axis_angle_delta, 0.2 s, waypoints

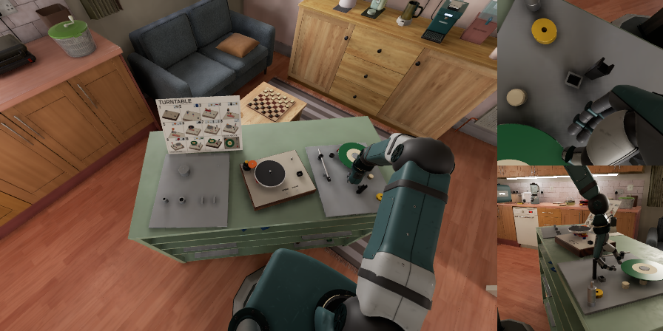R 688 53 47, 71 19 -68, -65 -22 -73, 16, tips 15 32 124, 24 62 125, 6 62 125. Base. Head 32 58. Camera -1 209 903, 45 28 -85, 53 -85 0

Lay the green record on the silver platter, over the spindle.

position: 1.1 0.3 0.0; thumb: 0.0 0.0 0.0; index: 0.0 0.0 0.0; middle: 0.0 0.0 0.0
head: 0.2 0.0
